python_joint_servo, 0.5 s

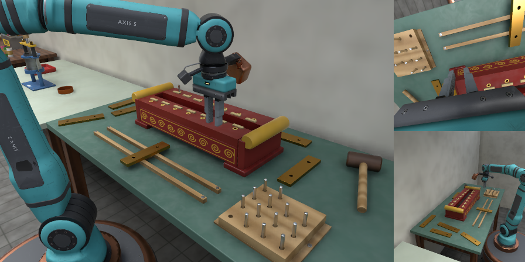R joints 36 -15 115 1 80 -40, 422 -254 948, 1 1 -100, -7 100 1, 22. Camera -94 -809 1280, 57 70 -43, 76 -65 -3
arm.servo_j([0.620, -0.258, 2.010, 0.014, 1.389, -0.692])
arm.gripper.move(0.022)

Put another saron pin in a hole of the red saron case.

arm.servo_j([0.918, -0.175, 1.961, 0.003, 1.355, -0.988])
